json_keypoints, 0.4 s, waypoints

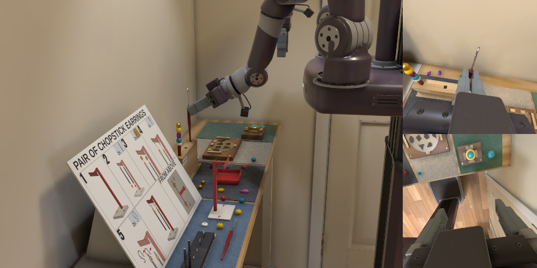R 238 -338 1127, 0 -1 -100, 0 -100 1, 94. L 478 6 1000, 86 0 -52, 0 -100 -1, 7. Base. Camera 117 1372 1389, 23 -92 -31, -97 -23 -2
{"right": {"points": [238.4, -337.2, 1247.4, 237.9, -280.8, 1127.2, 238.0, -394.8, 1127.7]}, "left": {"points": [374.8, 5.2, 1062.2, 477.6, -7.8, 1000.3, 477.6, 19.1, 1000.5]}, "base": [0.0, 0.0, 0.000]}

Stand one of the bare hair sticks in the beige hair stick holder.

{"right": {"points": [238.0, -337.0, 1247.7, 237.5, -280.6, 1127.4, 237.5, -394.6, 1127.9]}, "left": {"points": [374.3, 5.6, 1042.5, 477.1, -4.0, 980.6, 477.1, 16.0, 980.7]}, "base": [0.2, 0.0, 0.000]}
